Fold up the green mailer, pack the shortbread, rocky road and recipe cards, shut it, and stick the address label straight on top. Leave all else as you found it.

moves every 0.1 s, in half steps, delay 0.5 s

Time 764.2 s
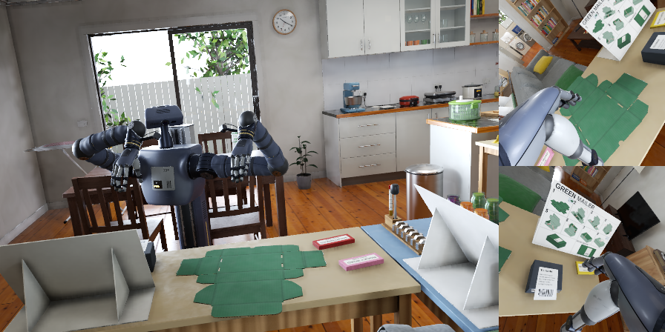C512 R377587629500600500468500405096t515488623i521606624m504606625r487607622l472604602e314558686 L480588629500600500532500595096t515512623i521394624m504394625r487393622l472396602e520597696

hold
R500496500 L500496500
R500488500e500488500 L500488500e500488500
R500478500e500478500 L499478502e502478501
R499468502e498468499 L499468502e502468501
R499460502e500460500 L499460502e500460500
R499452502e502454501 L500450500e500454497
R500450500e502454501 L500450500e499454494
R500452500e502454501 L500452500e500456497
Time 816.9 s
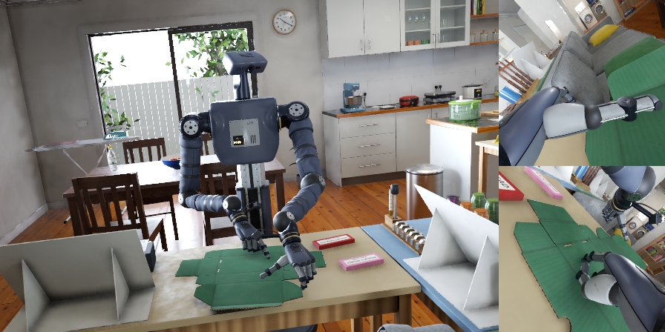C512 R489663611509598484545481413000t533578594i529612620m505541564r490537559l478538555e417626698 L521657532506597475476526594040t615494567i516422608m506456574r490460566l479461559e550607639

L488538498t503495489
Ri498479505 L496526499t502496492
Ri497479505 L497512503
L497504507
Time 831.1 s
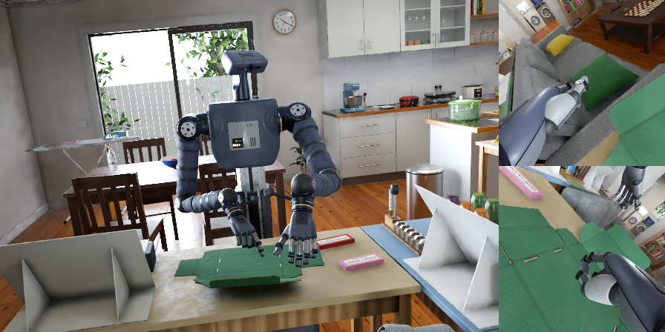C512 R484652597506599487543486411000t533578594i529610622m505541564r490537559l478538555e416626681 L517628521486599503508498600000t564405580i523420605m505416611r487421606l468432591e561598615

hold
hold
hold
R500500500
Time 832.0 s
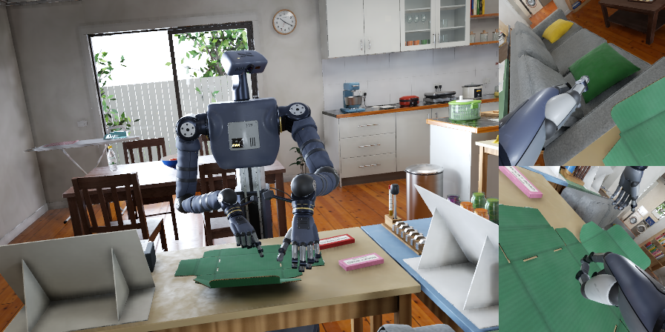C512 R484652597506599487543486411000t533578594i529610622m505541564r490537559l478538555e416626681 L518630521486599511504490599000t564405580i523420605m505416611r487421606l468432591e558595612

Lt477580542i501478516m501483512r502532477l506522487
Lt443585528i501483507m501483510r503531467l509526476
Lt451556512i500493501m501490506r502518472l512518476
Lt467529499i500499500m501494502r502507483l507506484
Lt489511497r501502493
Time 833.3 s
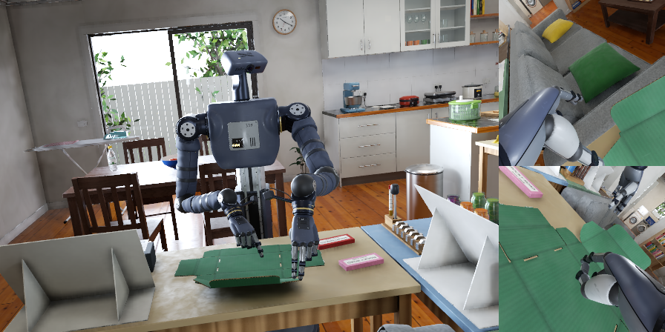C512 R484653597506599487543486411000t533578594i529610622m505541564r490537559l478538555e416626682 L518630521486598511504490599096t516512623i524396625m507394625r490460566l479461560e558595612

hold
hold
hold
hold
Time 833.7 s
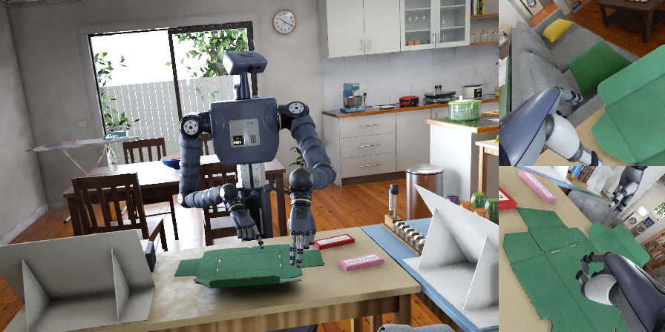C512 R485652615506599486543485411000t533578594i529610622m505541564r490537559l478538555e417626697 L519628539486599510504491599096t515512623i524396625m507394625r490460566l479461560e559595627

hold
hold
hold
hold
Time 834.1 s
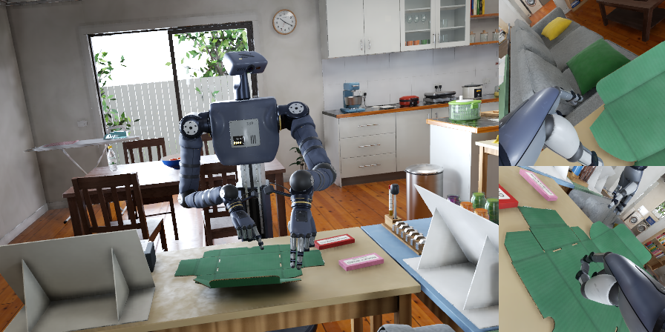C512 R485653614506599487543486411000t533578594i529610622m505541564r490537559l478538555e417626699 L519630538486598511504490599096t515512623i524396625m507394625r490460566l479461560e559595630

hold
hold
hold
hold
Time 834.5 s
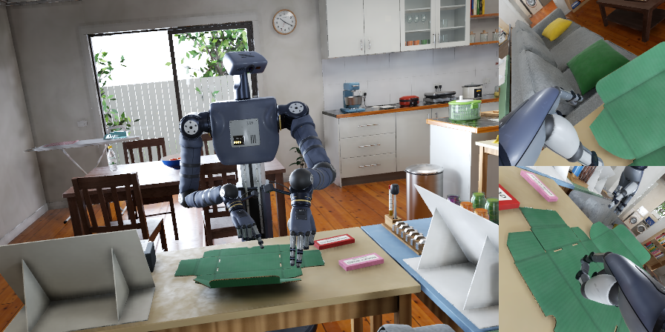C512 R485653615506599487543486411000t533578594i529610622m505541564r490537559l478538555e417626699 L519630539486599511504490599096t515512623i524396625m507394625r490460566l479461560e559595630

hold
hold
R507522498500498500500 L497518500503500500500
R512546494 L496536499
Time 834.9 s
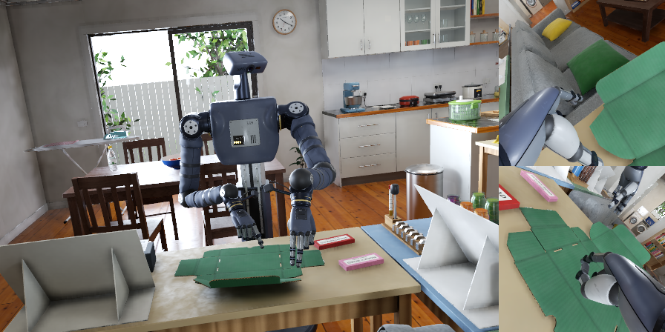C512 R485653615506599487543486411000t533578594i529610622m505541564r490537559l478538555e417626699 L519630539486599510504490599096t515512623i524396625m507394625r490460566l479461560e559595630

R511550496500498500500 L494542498503498500500
R507542498 L495542496506498499500
R503534500 L494542498506498499500
R499532502i500501499 L493538499503498500500
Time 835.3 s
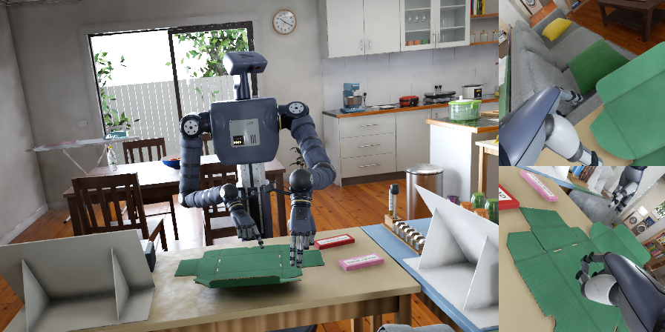C512 R485653615506599487543485411000t533578594i529610622m505541564r490537559l478538555e417626699 L519630539486598511504490599096t515512623i524396625m507394625r490460566l479461560e559595630

R496530502 L497524497
R497526500i501496501
Ri500493503
Ri500492504
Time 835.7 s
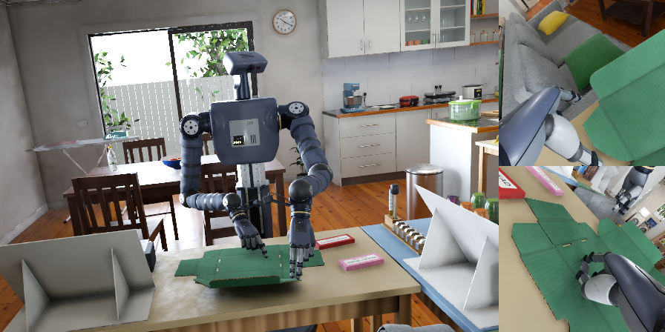C512 R487662614507599486544485412000t533578594i529611621m505541564r490537559l478538555e418626699 L518639538487598515503486599096t515512623i524396625m507394625r490460566l479461560e556595630

Ri500491504
Ri500490504
Ri500489504 L501504496
Ri500489505 L502504494
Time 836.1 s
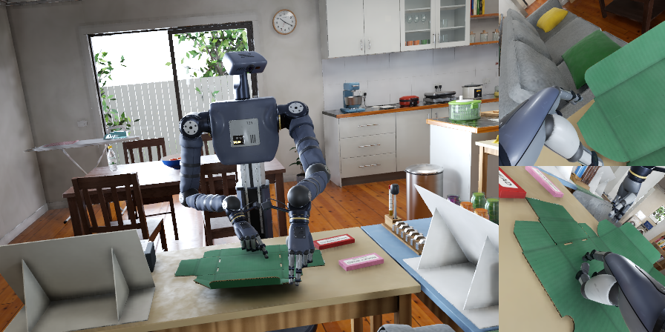C512 R488664614509598483544481412000t533578594i529616618m505541564r490537559l478538555e417626701 L517643539487598515502485599096t515512623i524396625m507394625r490460566l479461560e554596630

Ri500488505
hold
hold
Ri500487505
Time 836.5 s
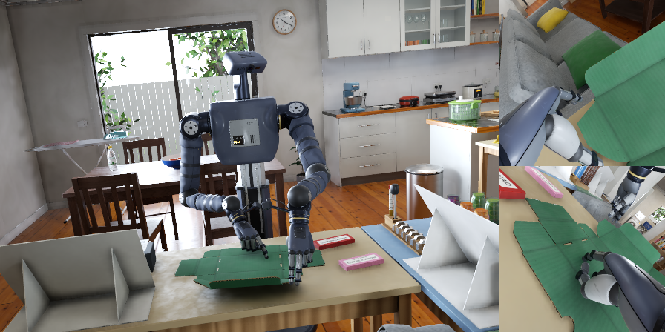C512 R488664614509598483544481412000t533578594i529615619m505541564r490537559l478538555e417626701 L517643539487598515502485599096t515512623i524396625m507394625r490460566l479461560e554596630

hold
Ri499486505
Ri499485505
Ri499485505
Ri499484505
Ri499483505 L502498501t500490502i500505501m500505500
L498490509i500505501
R496524505i499483505 L498496509i500503500
Ri499483505 L500516500t500495500i500498499m500505500
Ri499482505 L499532494
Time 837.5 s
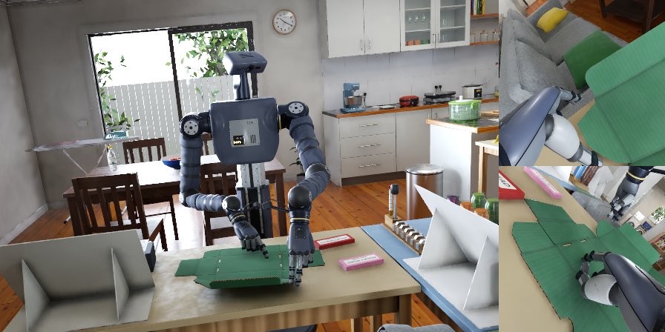C512 R488663613510598483544480412000t533578594i529613620m505541564r490537559l478538555e417626701 L517643538487598515502485599096t515512623i524396625m507394625r490460566l479461560e554596629

Ri499482506 L499534494t500497500i501494498m500505500
Ri498482506 L500528497t500496500i501491498m500505500
Ri498481506 L500518503t500496500m500505500
Ri498482505 L502510507t500496500m500505500
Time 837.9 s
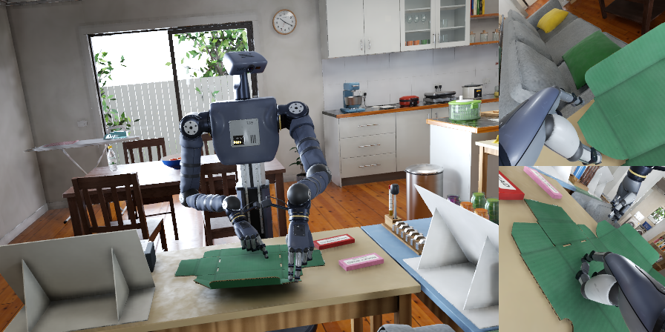C512 R488663613510598482544480412000t533578594i529612620m505541564r490537559l478538555e417626701 L517642540487598515502486599087t515503625i523404627m506398625r490460566l479461560e555597631

L502508507t500496500m500505500
L501502506503500500500t500496500m500505500
Ri499482505 L499494504504500501500m500505500
Ri499481505 L499484504504500501500t500497500m500505500
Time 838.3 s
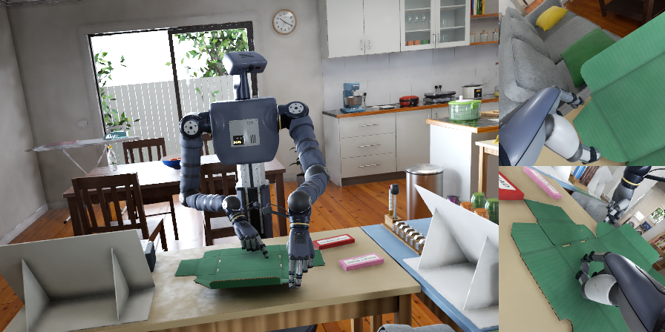C512 R488663613510598482544480412000t533578594i529612621m505541564r490537559l478538555e417626701 L517649539487598515502485599080t515498625i524401626m506405625r490460566l479461560e553598631

L500482503506500499500t500497500m500500499
L500484503506500499500t500497500m500499500
L499486504504500501500t500497500
Ri498481505 L501484506504500501500t500497499
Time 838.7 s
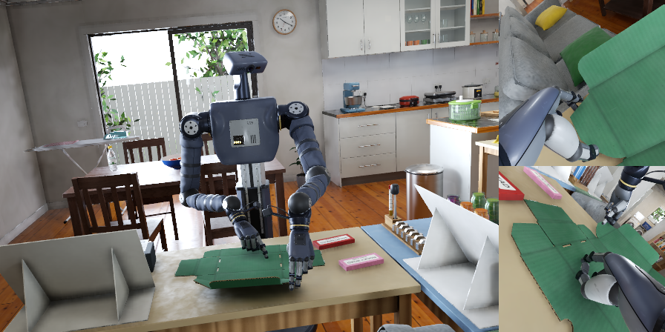C512 R488663613510598482544480412000t533578594i529611621m505541564r490537559l478538555e417626701 L517649541487598516502485599075t515494625i524398626m506410625r490460566l479461560e554599632

Ri498480505 L502486507506500499500t500497500
L501486508506500499500t500497500
L500486510t500497500
L501488511503500500500m500500499
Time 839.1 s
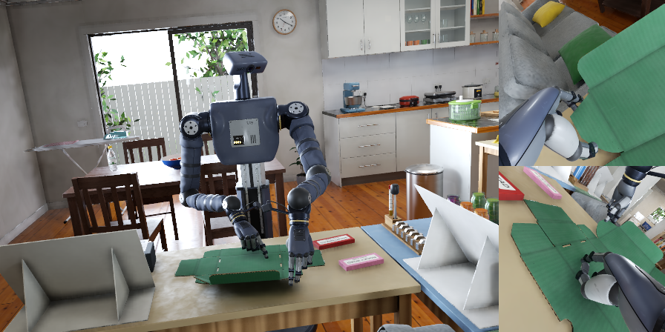C512 R488663613510598482544480412000t533578594i529611621m505541564r490537559l478538555e417626701 L517646543487597519502481598070t515490625i524398625m506412625r490460566l479461560e555598631

Ri498480504 L502492514t500498500
L500494513500500500500t500498500
L500496513497500500500
L500496513t499498500m500501501
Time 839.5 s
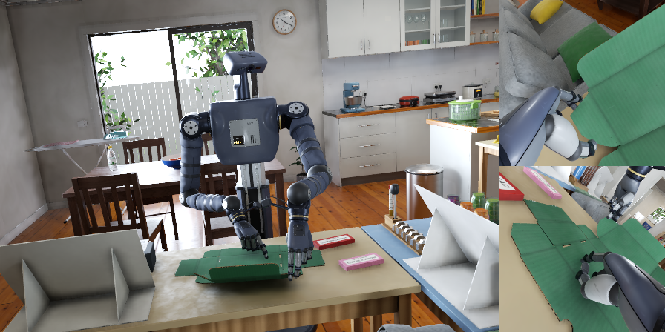C512 R488663613510598482544480412000t533578594i529611621m505541564r490537559l478538555e417626701 L517642545487597522502478597068t515487624i524398625m506411626r490460566l479461560e556597631

Ri498479505 L500498513
L500500513500502500500t500498500m500501500
Ri498478505 L499502514497502500500t500503500i500501500m500501500
L499502514t501495500i499505502m500504500r500500499l500500499
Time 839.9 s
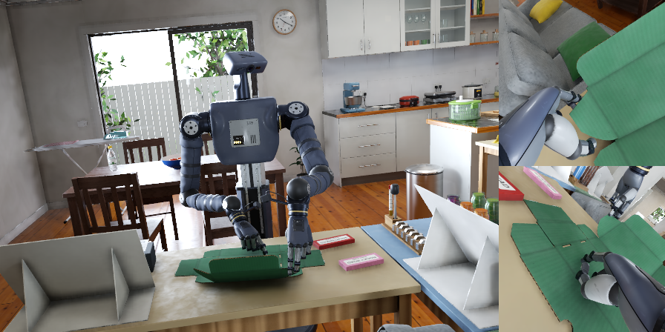C512 R488663613510598482544480412000t533578594i529610621m505541564r490537559l478538555e417626701 L517640548487597523502477597066t516484624i524397625m506409625r490460566l479461560e558599633

L498504512500500500500t501488498i499509503m500508500r500500497l500500497
L500506510500500500500t501493499i500505502m500505500
Ri498477506 L501506508500500500500t500497499i500505501m500504499r500500497l500500497
L500508510500500500500t499500500i500504501m500503499r500499498
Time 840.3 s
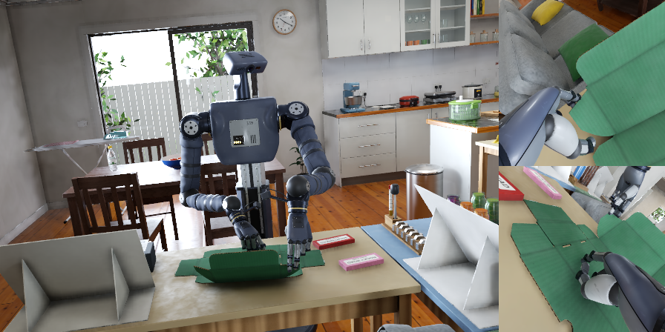C512 R488663613510598482544480412000t533578594i529610621m505541564r490537559l478538555e418626701 L517638550487597521502479598066t515482624i524395625m506408625r490460566l479461560e560601635

L498510509498500499500t500495499i500508501m500507499r500499498
Ri498478505 Lt500493499i500508502m500508500l501499499
L498506499t501492499i500509501m500507500r500499498
L498504496t500493499i500508501m500506500
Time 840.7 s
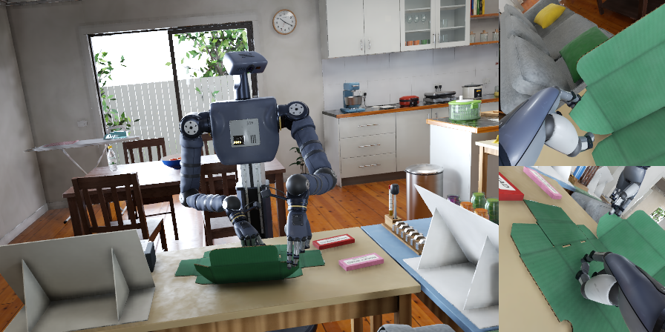C512 R488663613510598482544480412000t533578594i529610621m505541564r490537559l478538555e418626701 L517638553486597518502482598055t516474623i523398626m506411626r490460564l478461557e562603638

L498504496t500493498i500509500m500506499l500500499
Lt500493498i500508500m500507499
Lt501493498i500507500m500507499r499500499l500500499
Lt501493498i500507499m500507499
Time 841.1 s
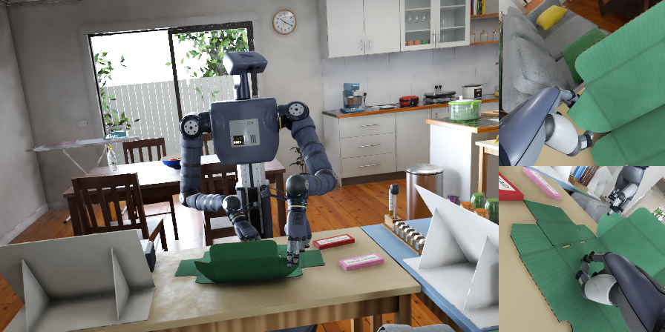C512 R488663613510598482544480412000t533578594i529610621m505541564r490537559l478538555e418626701 L517638554486598516502484599045t516470622i523403626m506418625r490459561l479460555e562604639

Lt501493498i500506499m500507498r500500499
Lt500493498i500507499m500508498r500499499l500500499
Lt500492498i500507499m500509498r500499499
Lt500492498i500507499m500509499r500499499l500499499
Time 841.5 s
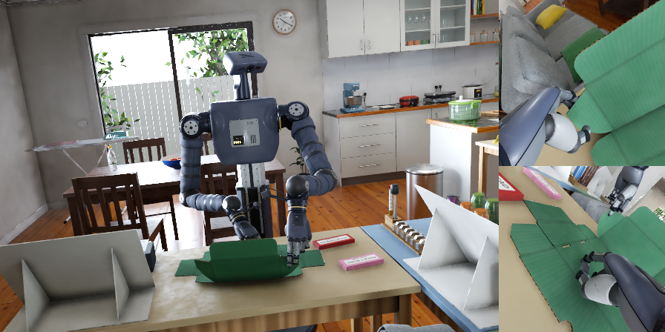C512 R488663613510598482544480412000t533578594i529610621m505541564r490537559l478538555e418626701 L517639554487598517502483599028t516461620i523413627m506424624r490458560l479460554e562604639

Lt501492497i500506499m500509498r500500499
Lt501492498i500506499m499510498r500500499
Lt501493498i500506499m499509498r500500499l500500499
Lt500492497i500506499m499510497r500500499
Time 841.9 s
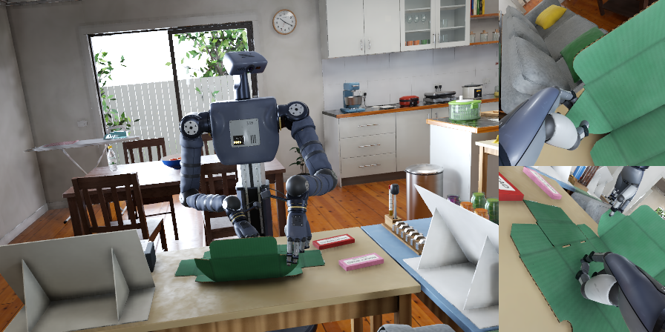C512 R488663613510598482544480412000t533578594i529610621m505541564r490537559l478538555e418626701 L517639553487598517502483599013t517453618i523421626m506429623r490458559l478460553e562603639

Lt501490496i500506499m500512496
L502498501t501489495i499506499m500513496r500499499
Ri497479505 L501488508497500500500i499507499
L501478518493500499500t501488494m500514495l501499499
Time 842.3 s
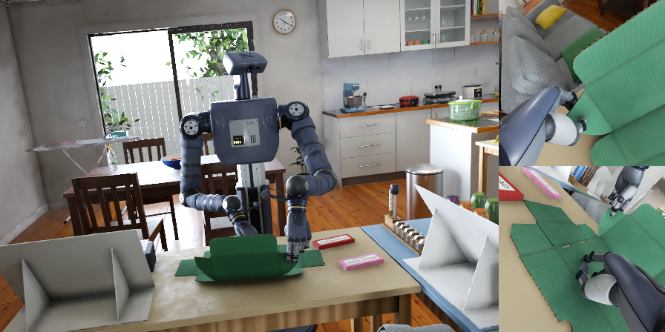C512 R488663613510598482544480412000t533578594i529610621m505541564r490537559l478538555e418626701 L517639553487598517502483599000t517445616i523428624m506435623r490458558l478459553e562603639

L501472524490500500500t500491495i500506498m500513495r500500499
L500470528489500501500t499494497i500503499m500510496
Ri498479505 L499468533489500501500e530508524
L500466538489500501500e530508527
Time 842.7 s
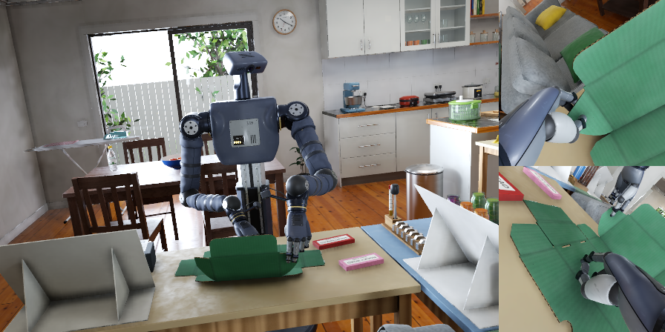C512 R488663613510598482544480412000t533578594i529610621m505541564r490537559l478538555e418626701 L517639554487598517502483599000t518444618i523430624m506435624r490457557l478459552e562603639

L501468547487502500500t500490495i500504499m499511495
L502468555487500500500t500487493i500505499m499513495
L502476565486500502500t501484491i500507499m499514494
L501486572486500502500t501483490m499515493
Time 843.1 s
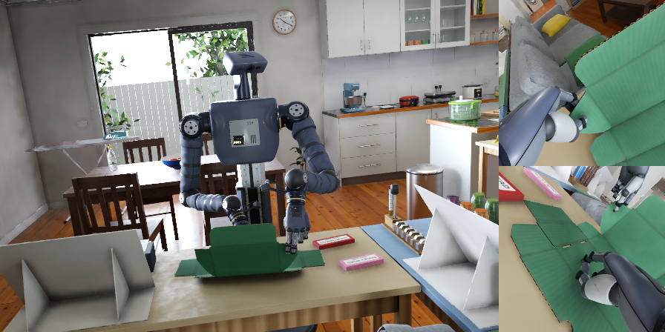C512 R488663613510598482544480412000t533578594i528610621m505541564r490537559l478538555e417626701 L517632559486599508502492600000t518445619i523430624m507436625r490457556l479458551e568606645

Ri498479505 L501496575487500500500t501482490i499508498m499516493
L501504575487500500500
L503512577487500500500t501481489m500517493
L502516571490500500500t501480488i500506499
